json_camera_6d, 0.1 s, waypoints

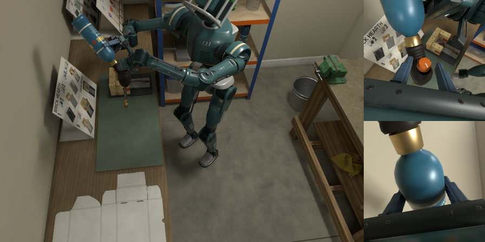R -388 -346 1463, -59 40 -70, 64 -31 -71, 73. L -276 -265 1472, -48 2 87, 84 -27 47, 48. Base. Camera 1478, 2 -59 -80
{"right": {"position": [-0.388, -0.346, 1.463], "rotation": [0.496, 0.865, 0.073, 0.636, -0.305, -0.709], "gripper": 0.073}, "left": {"position": [-0.276, -0.265, 1.472], "rotation": [-0.246, -0.963, -0.113, 0.840, -0.270, 0.472], "gripper": 0.048}, "base": [0.000, 0.000, 0.000]}

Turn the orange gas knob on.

{"right": {"position": [-0.388, -0.348, 1.462], "rotation": [0.498, 0.864, 0.077, 0.635, -0.303, -0.710], "gripper": 0.055}, "left": {"position": [-0.275, -0.265, 1.471], "rotation": [-0.245, -0.963, -0.112, 0.839, -0.269, 0.473], "gripper": 0.040}, "base": [0.000, 0.000, 0.000]}
